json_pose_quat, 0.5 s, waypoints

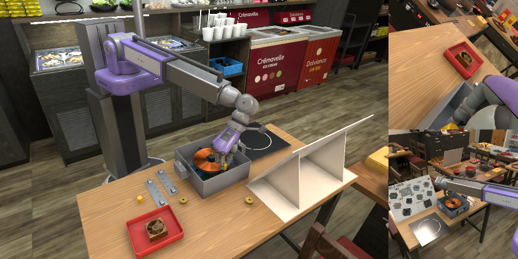R 785 -81 98, -1 2 -100, -8 -100 -1, 0, tips 15 34 122, 16 62 122, 7 33 73, -8 29 65, -17 31 57. Base. Camera 1161 -621 668, -59 60 -54, 71 70 0
{"arm": {"position": [0.785, -0.081, 0.098], "rotation": [0.008, -0.999, 0.042, 0.005], "gripper": 0.000, "thumb": [0.015, 0.034, 0.122], "index": [0.016, 0.062, 0.122], "middle": [0.007, 0.033, 0.073], "ring": [-0.008, 0.029, 0.065], "little": [-0.017, 0.031, 0.057]}, "base": [0.000, 0.000, 0.000]}

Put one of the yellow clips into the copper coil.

{"arm": {"position": [0.785, -0.081, 0.083], "gripper": 0.001, "thumb": [0.017, 0.042, 0.120], "index": [0.016, 0.057, 0.121], "ring": [-0.008, 0.029, 0.064], "little": [-0.016, 0.031, 0.059]}}
